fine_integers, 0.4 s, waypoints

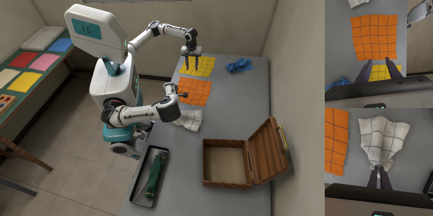R 335 -56 42, 0 0 -100, -29 -96 0, 10. L 492 257 148, 0 0 -100, -95 30 0, 51. Base. Camera 380 -800 1052, -9 63 -77, 99 -3 -15
33470,-5578,4199,-31056,4668,-52,1049,49217,25685,14809,18606,-25294,-35,5068,0,0,0

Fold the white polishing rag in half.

32386,-5276,3258,-31048,4664,-27,577,49218,25686,14812,18608,-25292,-33,5068,-1,-2,1
